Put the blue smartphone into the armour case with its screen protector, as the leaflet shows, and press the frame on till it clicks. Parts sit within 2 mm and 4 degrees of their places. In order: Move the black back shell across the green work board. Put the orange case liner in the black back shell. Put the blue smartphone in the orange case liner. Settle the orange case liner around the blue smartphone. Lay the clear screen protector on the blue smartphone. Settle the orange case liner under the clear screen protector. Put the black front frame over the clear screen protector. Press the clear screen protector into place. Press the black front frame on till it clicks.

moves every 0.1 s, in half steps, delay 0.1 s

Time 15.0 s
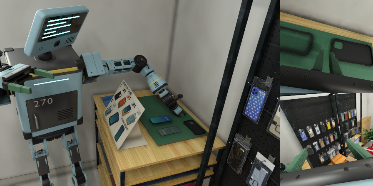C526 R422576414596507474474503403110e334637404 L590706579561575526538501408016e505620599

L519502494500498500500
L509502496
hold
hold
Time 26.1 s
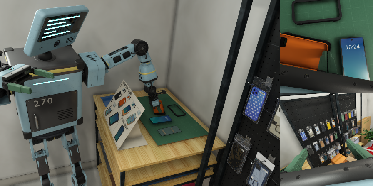C526 R422576414596507474474503403110e334637404 L551710595544589511505510401001e504588588

L500506500
L499506498
L501506493
L501504491
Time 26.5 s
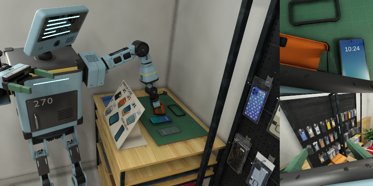C526 R422576414596507474474503403110e334637404 L552711595543589511504510401001e505589587

L500502494497498499500
L499500498493500499500
L501500502488500498500
L499502503487500499500
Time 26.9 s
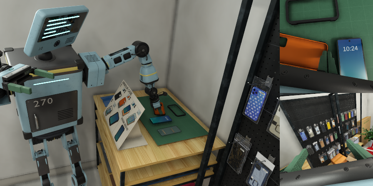C526 R422576414596507474474503403110e334637404 L553712594544589509504508400001e505590589

L498502501491500499500
L500502500496500502500
hold
hold
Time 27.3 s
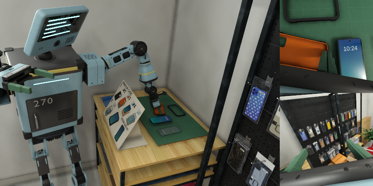C526 R422576414596507474474503403110e334637404 L552712594544590503505501400001e502591594

L500500500500500500513
hold
hold
hold
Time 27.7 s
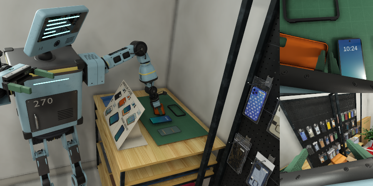C526 R422576414596507474474503403110e334637404 L553712594544590503505501400014e502591594

hold
hold
L500474496499498498540
L499452487501494497540
L499454466501486493540
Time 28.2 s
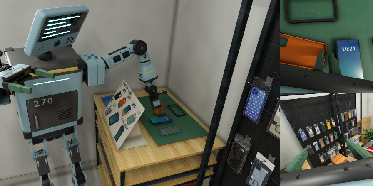C526 R422576414596507474474503403110e334637404 L553709593544590503506501400014e502589594

L500470446501476491540
L501486433500470489540
L497496430502470488540e523498439
L496504448501478493540
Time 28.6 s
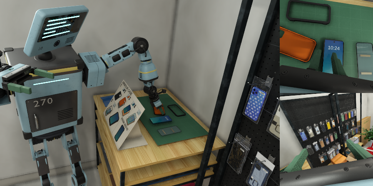C526 R422576414596507474474503404110e334637404 L552703581549586513524501403037e504582582

L496508469500486496540
L498508486499494498535
hold
L502500499500500500500
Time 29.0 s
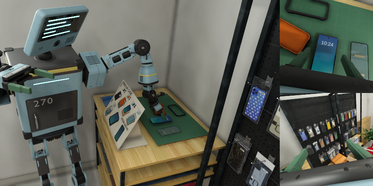C526 R422576414596507474474503403110e334637404 L551705575550585518533501405093e507584576

hold
hold
L501518502
L499536503
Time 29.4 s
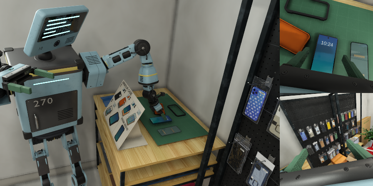C526 R422576414596507474474503403110e334637404 L552705575550584518533501405093e507584576

L499536503
L499526503
L500512500502500499500
hold
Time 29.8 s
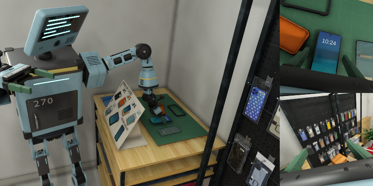C526 R422576414596507474474503403110e334637404 L552712576550585518533501405093e509590578

hold
hold
L500500500500500500467
hold
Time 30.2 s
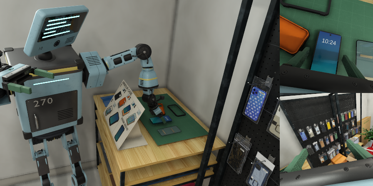C526 R422576414596507474474503403110e334637404 L552712575550584519533502406092e509591578

hold
hold
hold
hold
L499478503498498501500
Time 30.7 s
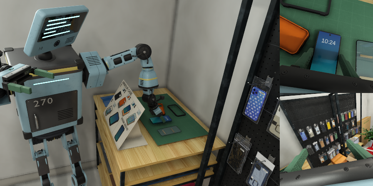C526 R422576414596507474474503403110e334637404 L552712575550584519533502406072e509591578

L499456509498494501500
L501458519500484500500
L499476529500472500500
L501490534498466501500
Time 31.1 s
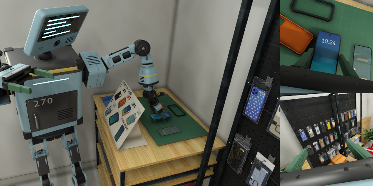C526 R422576414596507474474503403110e334636404 L551705578548585523541501409072e507584575

L501496539496464502500
L499496541498462501500
L499496539499462503500
L499496539498462501500
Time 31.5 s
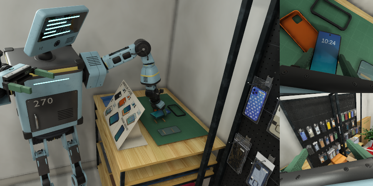C526 R422576414596507474474503403110e334637404 L551704587540585534565500424072e508583571

L499498539498464501500
L498498538499464503500
L499496535498466501500e509510449
L501496534497466499500e505510491
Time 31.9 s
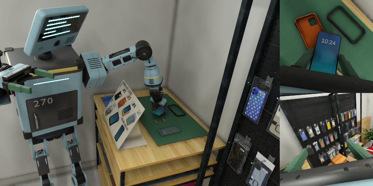C526 R422576414596507474474503404110e334636404 L551704595528586542583500445072e510584561

L498496538498464501500e500506537
L496498538498464501500e495504558
L496498538498462501500e496508558
L496500538498462501500
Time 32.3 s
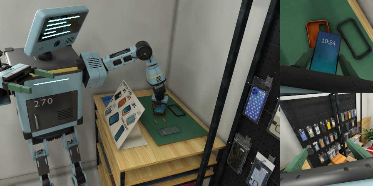C526 R422576414596507474474503403110e334637404 L550703603516587547595499469072e510586566

L495498536496462502500
L495502535496466502500
L497508529498470501500
L498514520500478500500
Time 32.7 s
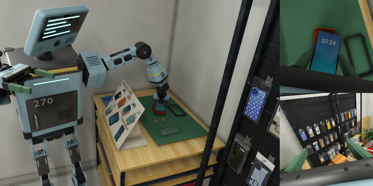C526 R422576414596507474474503403110e334637404 L550703611502588547600500496072e509589577

L500518511500488500500
L500514504
hold
L500500500500500500500
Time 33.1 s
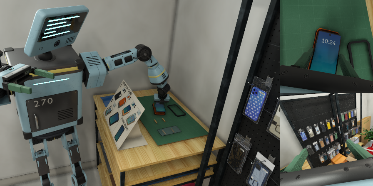C526 R422576414596507474474503403110e334637404 L549707613498588547600500504072e509594581

hold
hold
L498502505503498501500
L494506511503498503500
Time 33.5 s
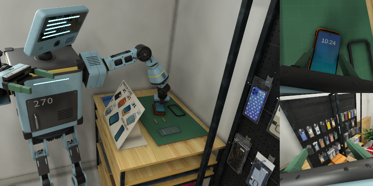C526 R422576414596507474474503403110e334637404 L549707613498588547600500505072e509594581

L493506509
L497506503501500502500
L498506501
L499508503e503506497
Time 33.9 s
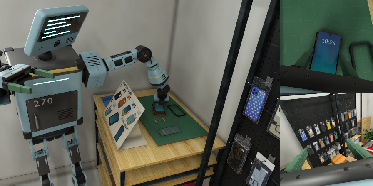C526 R422576414596507474474503403110e334637404 L548709615496587548600502505072e510596581

L500506506e503506497
L501502508
L500502506503500501500
L501504502506500500500
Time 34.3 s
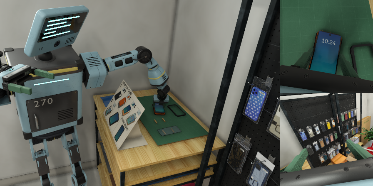C526 R422577414596507474474503403110e334637404 L548710616495587549600502505072e510597581

L498506501509500501500
L499506498509500501500
L499504498506500500500
hold
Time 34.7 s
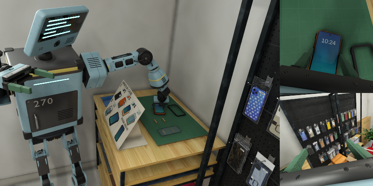C526 R422576414596507474474503403110e334637404 L549711616495584554600502506072e512599579

hold
L500502500500500500517
hold
hold
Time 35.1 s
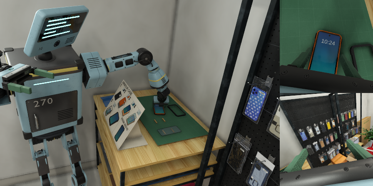C526 R422576414596507474474503403110e334637404 L548711616496584555600502505088e512599579

L500500500
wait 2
L502476495500502500503
L504456488500506500500
L507458474498514501500
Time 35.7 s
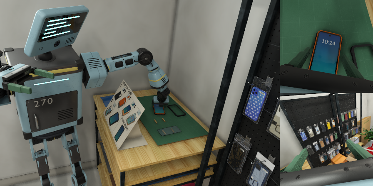C526 R422576414596507474474503403110e334637404 L548710616496584555600502505090e512598578

L509474458499522503500
L513490443499528503500e501478461
L516498433498532501500
L516500429498534501500
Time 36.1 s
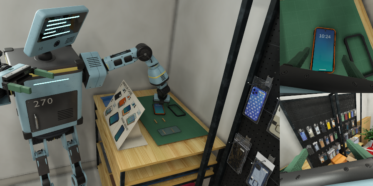C526 R422576414596507474474503404110e334637404 L551703607503584554599503489092e511590572

L516500427498536501500
L516502427498536501500e504492451
L516502429498536501500
L516500427498536501500
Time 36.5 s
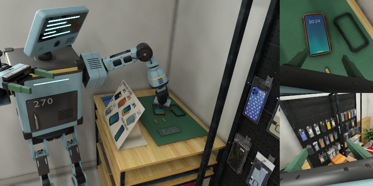C526 R422576414596507474474503403110e334637404 L554704592517585550593503463092e511588562

L514502428498534501500
L516500427498534501500e498494486
L514500428498536501500e498496496
L514500428498536501500e499498498
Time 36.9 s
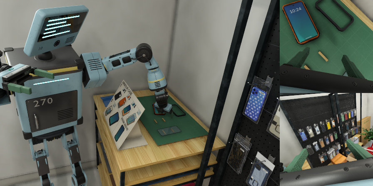C526 R422577414596507474474503404110e334637404 L557704575529586543580503440092e511586556

L516500427498536501500e499500509
L516500427496536502500e500502506
L516500427496534500500
L513504430498532501500
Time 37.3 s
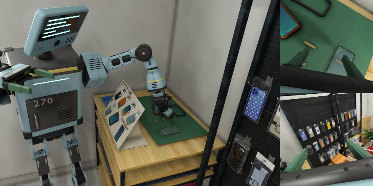C526 R422576414596507474474503403110e334636404 L561704559538587532560503420092e511586556

L511504437498530501500
L509508453498522501500
L505510474500514500500
L503508490
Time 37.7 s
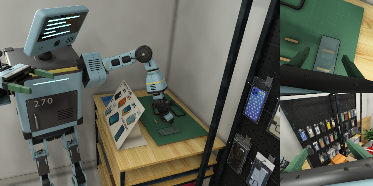C526 R422576414596507474474503403110e334637404 L563705546543588522542502409092e511587552

hold
L500500500497500499500
hold
L500500500500500500500
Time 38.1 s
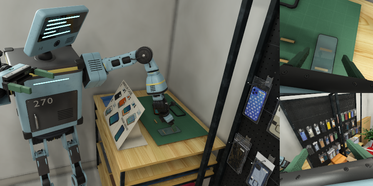C526 R422576414596507474474503403110e334637404 L563706545544587520539502408092e512588552

hold
hold
L498520501
L499538503
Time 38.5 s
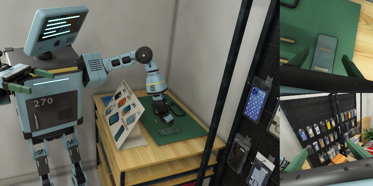C526 R422576414596507474474503403110e334637404 L563706545544588520539502408092e512588552

L500538504502500499500
L499526503
hold
hold
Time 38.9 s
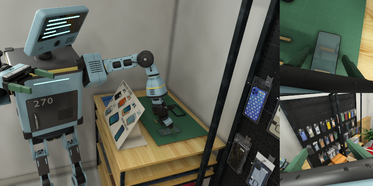C526 R422576414596507474474503403110e334637404 L563714545544587521539502408092e514595553

L499500498
hold
hold
L500502500
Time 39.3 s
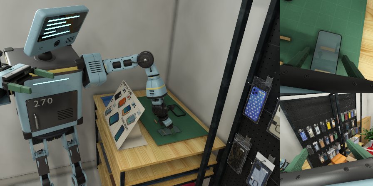C526 R422576414596507474474503403110e334637404 L563714545544587521539502408092e514595553

hold
L500502500501500502500
hold
hold
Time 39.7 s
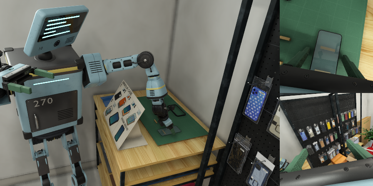C526 R422576414596507474474503403110e334637404 L563714545544587521539503408092e514595552

hold
L500498500
L499498498497498499500
hold
L498500501500500500500
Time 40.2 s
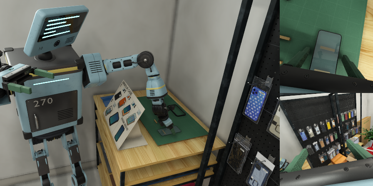C526 R422576414596507474474503403110e334637404 L563714545544587520540502408092e514595552

hold
hold
L500500500500500500474
hold
hold
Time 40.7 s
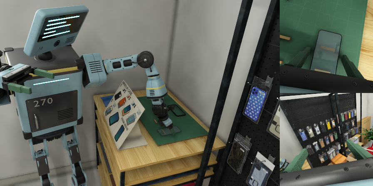C526 R422576414596507474474503403110e334637404 L562714545544587521539502408082e514595553

hold
hold
hold
L501474502500498500492
L499452509500496500500
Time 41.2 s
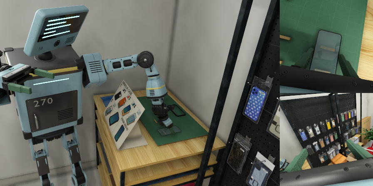C526 R422576414596507474474503403110e334637404 L562714545544588521539502408071e514595553

L495454524500488500500
L491472542501478502500e490472506
L490488560499470503500e494484511
L487498570498466501500
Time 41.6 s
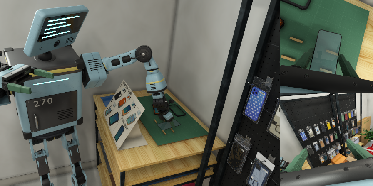C526 R422577414596507474474504403110e334637404 L561705552541588526550502413071e511587554

L486500573500464500500
L485502575501464502500
L488500572500464500500
L486500572500464500500
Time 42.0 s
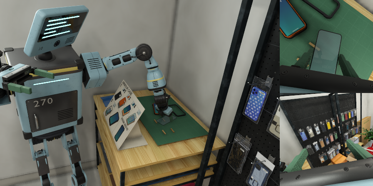C526 R422576414596507474474503403110e334637404 L558705568532588535572502430071e511586560

L484500573500462500500e498502527
L484500573498462501500e499506529
L486500571498464501500
L486502571501464502500
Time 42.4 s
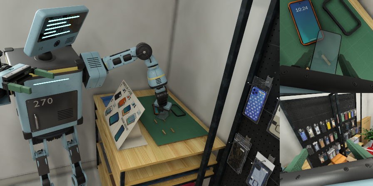C526 R422577414596507474474503403110e334637404 L555705584521588542588501453071e510587567

L486500571501464502500
L484500571500464500500
L484500571500464500500
L486502571500464500500
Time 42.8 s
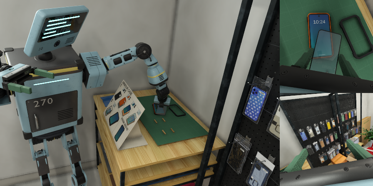C526 R422576414596507474474503403110e334637404 L552705599508588546598501479071e509589575

L485506564500466500500e497516529
L488510555500472500500e500520522
L494516537500482500500e501522519
L495522519500490500500e503522512
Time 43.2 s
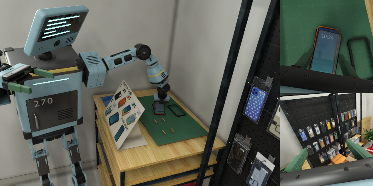C526 R422577414596507474474503403110e334636404 L549706612497588547600502503071e508593582

L499512507e502512506
Le502504499
L500498500500500500500
hold
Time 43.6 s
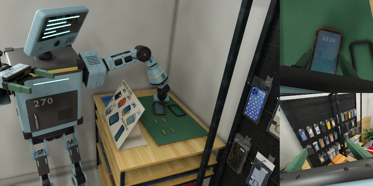C526 R422576414596507474474503403110e334637404 L549709614496588546600501505071e509596584

hold
L502506504
L501512508
L499514509
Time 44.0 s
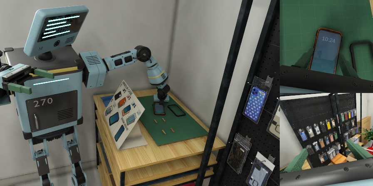C526 R422576414596507474474503403110e334637404 L549709614496588546600502506071e509596584

L500510506
L500506504
L500502504
hold
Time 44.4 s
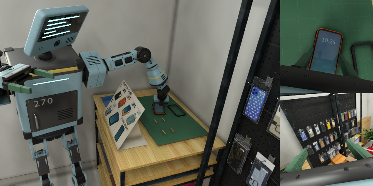C526 R422576414596507474474503403110e334637404 L549711616496588546600502506071e509598585

hold
hold
L500500500500500500517
hold
hold
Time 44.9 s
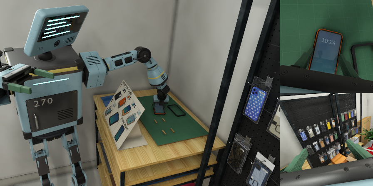C526 R422576414596507474474503403110e334637404 L549711616496588546600502506080e509598585

hold
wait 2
L503478501500502500500
L506458504502508499500
L514460507505516496500
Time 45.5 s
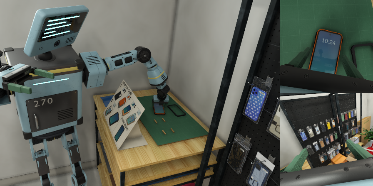C526 R422576414596507474474503403110e334637404 L549710616496588546600502505088e509597585

L521478513507524495500
L526492517509530494500
L529500518510534494500e509500475
L529500518510534494500e514504464
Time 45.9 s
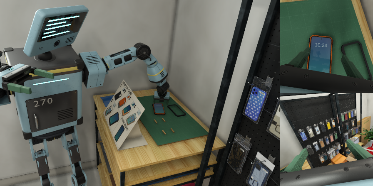C526 R422576414596507474474503403110e334637404 L553704619508586550599498488088e508592582

L531498518510534494500e512506467
L530498516510534494500
L527500513509532494500
L525500514509530494500e501510508
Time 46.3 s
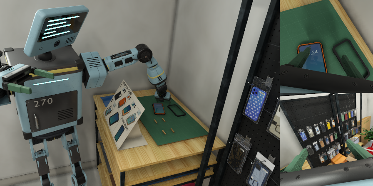C526 R422576414596507474474503403110e334637404 L560704623525581552593496462088e511593575

L524502516509532494500
L526502515508534493500
L529500514510534492500
L531500513512536493500
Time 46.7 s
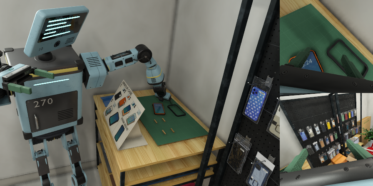C526 R422576414596507474474503403110e334637404 L565704626541577549581495441088e509595582

L531500513512536493500
L529500514510536492500
L529500514510536492500
L529502512510534494500
